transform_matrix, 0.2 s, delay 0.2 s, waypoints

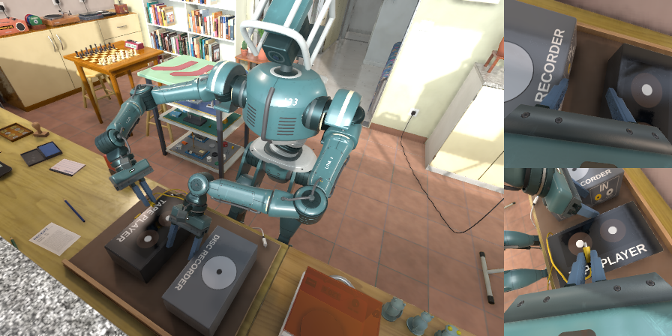R 484 -225 159, 11 62 -78, 98 -18 -1, 11. L 537 -64 91, 59 0 -81, 1 -100 1, 71. Base. Camera 801 280 767, -68 -33 -66, -48 88 5
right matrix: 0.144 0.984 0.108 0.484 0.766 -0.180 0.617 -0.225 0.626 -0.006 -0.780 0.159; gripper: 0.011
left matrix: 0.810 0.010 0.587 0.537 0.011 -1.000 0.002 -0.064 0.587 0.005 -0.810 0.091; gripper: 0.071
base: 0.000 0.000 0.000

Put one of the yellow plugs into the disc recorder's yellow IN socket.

right matrix: 0.144 0.984 0.108 0.506 0.767 -0.180 0.616 -0.191 0.625 -0.006 -0.781 0.155; gripper: 0.000
left matrix: 0.808 0.034 0.588 0.541 0.029 -0.999 0.018 -0.057 0.588 0.003 -0.809 0.120; gripper: 0.025
base: -0.001 0.000 0.000
